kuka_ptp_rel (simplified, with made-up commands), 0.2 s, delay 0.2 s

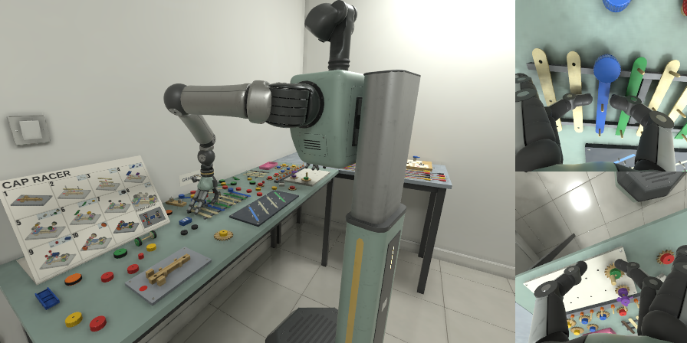R joints 114 90 -121 126 -84 -4 41, 348 -442 113, 1 0 -100, 11 99 0, 41, tips 0 -31 145, 23 102 129, 0 28 146, -23 102 129. L joints 97 27 -128 90 -56 6 -106, 546 195 11, -1 2 -100, 19 -98 -2, 23, tips 0 21 129, 23 -100 132, 0 -19 131, -23 -100 132. Torso joints 743. Base. Camera -343 751 460, 69 -67 -27, -70 -71 -1

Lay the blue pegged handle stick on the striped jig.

R: GRIP(42.1)
L: GRIP(21.5)
L: SET_thumb({thumb_x 0.0, thumb_y -2.0, thumb_z 0.0})
L: SET_middle({middle_x 0.0, middle_y 2.8, middle_z -0.5})
